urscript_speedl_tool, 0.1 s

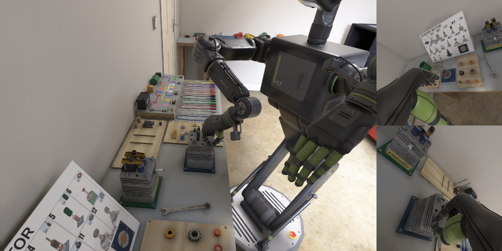R 102 520 655, 7 97 25, -95 -1 30, 2, tips 15 36 123, 16 60 125, 7 45 63, -11 42 56, -22 42 51. L 259 313 328, 0 100 0, 90 0 43, 96, tips 15 12 123, 21 -106 124, 4 -106 125, -13 -107 122, -28 -104 102. Base. Camera 652, 1 56 83, 100 -2 0

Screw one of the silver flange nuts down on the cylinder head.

speedl(in_tool([0.000, 0.000, 0.000, -0.45, 0.05, -1.57]), a=5) # right
rq_move(242) # right
set_thumb([0.000, -0.012, 0.000]) # right
set_index([0.000, 0.000, 0.000]) # right
set_middle([0.000, 0.000, 0.000]) # right
set_ring([0.000, 0.000, 0.000]) # right
set_little([0.000, 0.000, 0.000]) # right
speedl(in_tool([0.000, 0.000, 0.000, 0.00, 0.00, 0.00]), a=5) # left
rq_move(0) # left
set_thumb([0.000, 0.000, 0.000]) # left
set_index([0.000, 0.000, 0.000]) # left
set_middle([0.000, 0.000, 0.000]) # left
set_ring([0.000, 0.000, 0.000]) # left
set_little([0.000, 0.000, 0.000]) # left
set_base([0.000, 0.000, 0.00])
